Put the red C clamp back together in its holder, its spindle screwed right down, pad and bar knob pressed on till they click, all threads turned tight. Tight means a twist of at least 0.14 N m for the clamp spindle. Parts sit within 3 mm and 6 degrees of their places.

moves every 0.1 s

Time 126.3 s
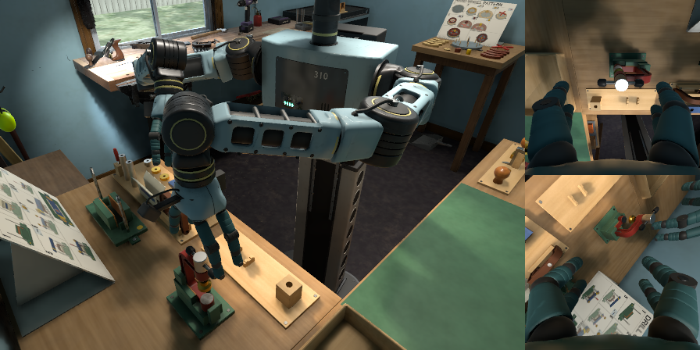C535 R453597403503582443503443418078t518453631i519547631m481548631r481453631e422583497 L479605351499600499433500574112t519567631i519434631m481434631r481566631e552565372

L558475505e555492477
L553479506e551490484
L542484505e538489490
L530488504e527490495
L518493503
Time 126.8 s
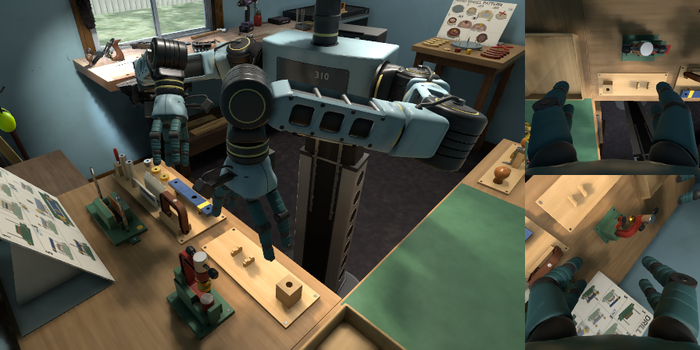C535 R454597403503582443503443418078t518453631i519547631m481548631r481453631e422583497 L496597353499600499433500574112t519567631i519434631m481434631r481566631e571561365

hold
L505499501
hold
hold
hold
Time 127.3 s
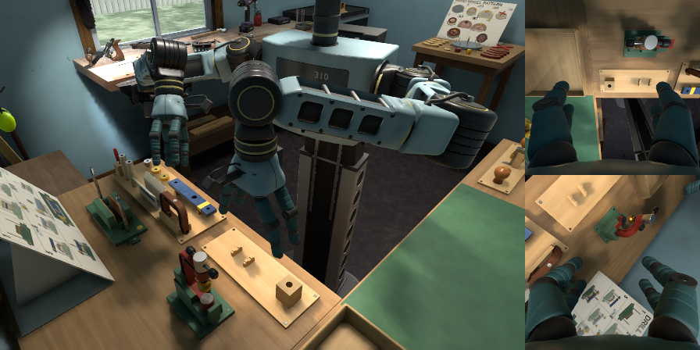C535 R453597403503582443503443418078t518453631i519547631m481548631r481453631e422583497 L499596353500600500433500574112t519567631i519434631m481434631r481566631e573560364

hold
hold
hold
hold
hold
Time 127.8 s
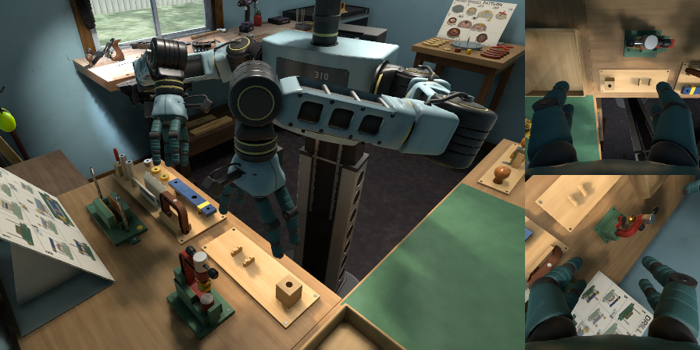C535 R453597403503582443503443418078t518453631i519547631m481548631r481453631e422583497 L499596353500600500433500574112t519567631i519434631m481434631r481566631e573560364

done
